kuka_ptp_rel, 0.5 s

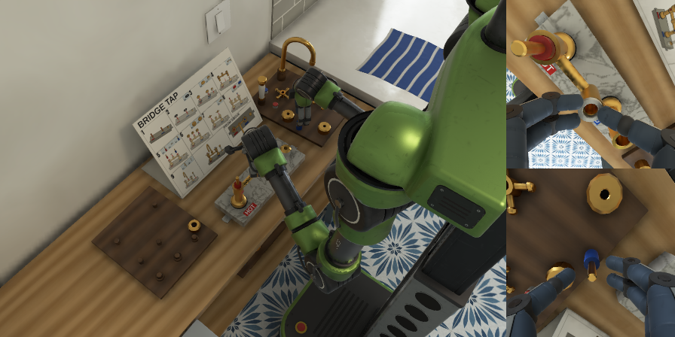R joints -2 -2 104 -28 -73 -135, 504 -256 77, 0 0 -100, -75 66 0, 35, tips 0 -27 145, 12 26 147, -12 26 146. L joints -21 -3 115 15 -71 159, 471 38 139, 4 -4 -100, 74 -67 5, 15, tips 0 16 128, 12 -16 130, -12 -17 130. Torso joints 780. Base. Camera -10 644 1262, 35 -44 -83, -78 -62 0

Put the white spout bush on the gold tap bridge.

R: PTP_REL {A1 0.01, A2 -0.13, A3 -2.67, A4 -0.48, A5 2.48, A6 1.40}
R: GRIP(35.6)
L: PTP_REL {A1 0.00, A2 -0.01, A3 -0.14, A4 0.01, A5 0.14, A6 -0.04}
L: GRIP(0.7)
